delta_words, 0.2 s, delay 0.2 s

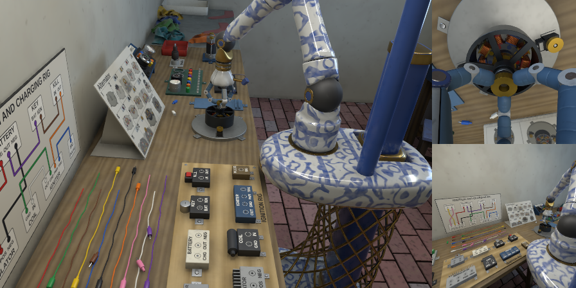R 52 642 1362, -1 100 0, -76 -1 -65, 26, tips 0 -21 131, 18 10 131, -18 11 131. Base. Camera 743, 3 52 86, 100 -5 0

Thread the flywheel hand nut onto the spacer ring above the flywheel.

R right 0 cw 51 close 15t500506497i491495494m508496496 B500500500
